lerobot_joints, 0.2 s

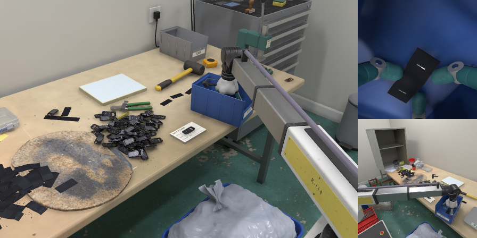R joints 37 207 218 0 -90 43, 743 -516 7, -1 -1 -100, 19 -98 0, 35, tips 0 -27 133, 20 15 132, -20 14 132. Torso joints 523. Camera 13 641 781, 55 -65 -53, -74 -67 6
{"j1.pos": 36.5, "j2.pos": 206.6, "j3.pos": 218.3, "j4.pos": -0.5, "j5.pos": -90.1, "j6.pos": 42.5, "grip.pos": 25, "thumb_x.pos": 0.0, "thumb_y.pos": -27.1, "thumb_z.pos": 133.2, "index_x.pos": 19.5, "index_y.pos": 15.5, "index_z.pos": 131.7, "middle_x.pos": -19.9, "middle_y.pos": 14.0, "middle_z.pos": 131.7, "t1.pos": 523.3}

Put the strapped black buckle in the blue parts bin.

{"j1.pos": 36.5, "j2.pos": 206.3, "j3.pos": 217.9, "j4.pos": -0.6, "j5.pos": -90.0, "j6.pos": 42.6, "grip.pos": 38, "thumb_x.pos": 0.0, "thumb_y.pos": -33.7, "thumb_z.pos": 133.8, "index_x.pos": 30.8, "index_y.pos": 16.4, "index_z.pos": 132.7, "middle_x.pos": -29.5, "middle_y.pos": 16.9, "middle_z.pos": 132.3, "t1.pos": 523.5}
